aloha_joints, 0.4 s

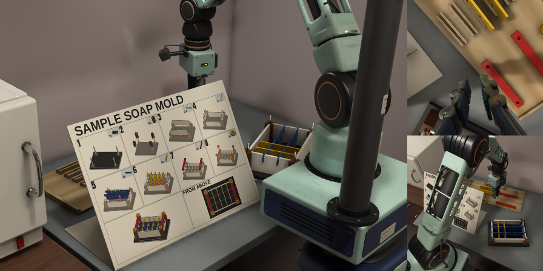R joints 19 35 13 100 -10 46 -70, 525 -85 126, -1 0 -100, 93 -37 0, 18. Torso joints 427. Base. Camera -543 996 796, 62 -65 -43, -71 -70 3
[0.336, 0.612, 0.220, 1.752, -0.177, 0.801, -1.219, 0.13, 0.427, 0.000, 0.000, 0.000]

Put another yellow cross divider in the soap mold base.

[0.211, 0.780, 0.298, 1.530, -0.273, 0.874, -1.369, 0.13, 0.427, 0.000, 0.000, 0.000]
